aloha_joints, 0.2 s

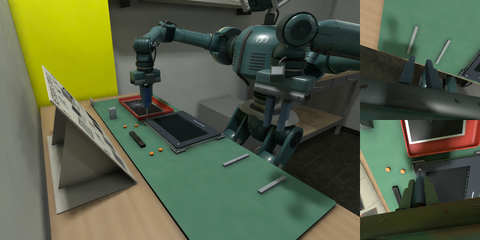R joints 104 26 -107 82 -76 81 -46, 524 -120 115, 0 0 -100, -99 -15 0, 17. L joints 120 77 -107 115 -79 98 -130, 374 361 182, 0 0 -100, 21 -98 0, 22. Torso joints 389. Base. Camera 793 647 392, -44 -80 -41, -88 48 2
[2.102, 1.346, -1.874, 2.011, -1.375, 1.718, -2.265, 0.20, 1.808, 0.452, -1.868, 1.430, -1.327, 1.414, -0.795, 0.16, 0.389, 0.000, 0.000, 0.000]

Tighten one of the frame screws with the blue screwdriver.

[2.102, 1.346, -1.875, 2.011, -1.375, 1.718, -2.265, 0.20, 1.782, 0.457, -1.828, 1.429, -1.356, 1.441, -1.252, 0.00, 0.388, 0.000, 0.000, 0.000]
